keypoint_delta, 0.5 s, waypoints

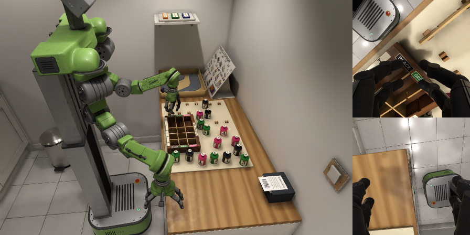R -50 859 494, 0 100 0, -100 0 0, 126, tips 18 -74 147, 18 74 147, -18 74 147, -18 -74 147. L -22 890 1164, 0 100 -1, 59 1 81, 24, tips 18 20 147, 18 -20 147, -18 -20 147, -18 20 146. Base. Camera 992, 0 63 77, 100 0 0

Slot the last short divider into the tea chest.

R500500500500500500500500500i500500500m500500500 L482499577518500485480500521t500500500i500500499m500500500r500500500 B500500500
